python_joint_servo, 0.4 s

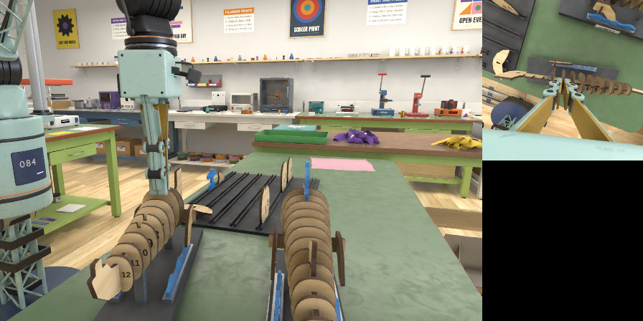R joints 21 51 83 0 46 -37, 870 -330 184, 0 0 -100, 27 -96 0, 4. Torso joints 150. Camera 1201 -858 363, -29 93 -22, 95 30 0
arm.servo_j([0.373, 0.884, 1.451, -0.006, 0.803, -0.638])
arm.gripper.move(0.004)
torso.move(0.150)

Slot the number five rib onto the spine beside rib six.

arm.servo_j([0.373, 0.891, 1.459, -0.004, 0.782, -0.639])
arm.gripper.move(0.000)
